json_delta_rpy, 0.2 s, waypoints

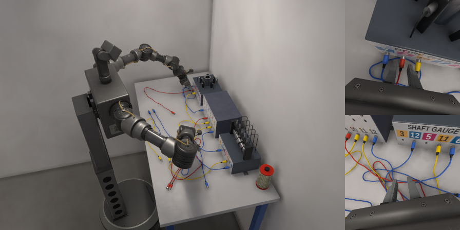R 460 -336 110, 51 12 -85, 23 -97 0, 26. L 735 295 67, 46 -10 -88, -20 -98 0, 26. Base. Camera -82 -1320 1413, 27 69 -67, 91 -41 -4

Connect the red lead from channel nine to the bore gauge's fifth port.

{"right": {"position": {"x": -26.4, "y": 16.2, "z": -9.1}, "rotation": {"roll": 0.0, "pitch": 1.0, "yaw": 10.0}}, "left": {"position": {"x": -30.3, "y": 7.1, "z": 16.8}, "rotation": {"roll": -0.1, "pitch": 0.0, "yaw": 0.0}}}
